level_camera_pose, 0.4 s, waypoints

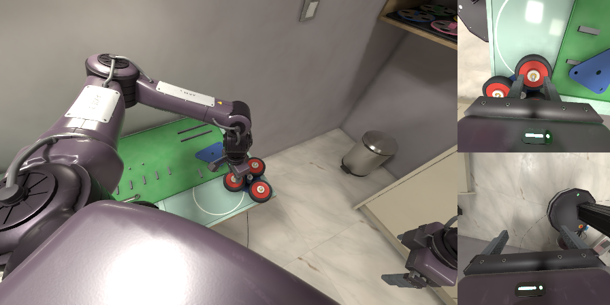R 406 504 49, -1 100 0, -70 0 -71, 110. L 22 613 333, 0 100 0, -50 0 87, 41. Base. Head 30 54. Camera 1476, 0 81 58, 100 0 0
R602626262499600500430500429110 L505653333500600500450500587041 B500500500 E500500

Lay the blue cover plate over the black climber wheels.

R601626262499600500430500429110 L505643333500600500450500587041
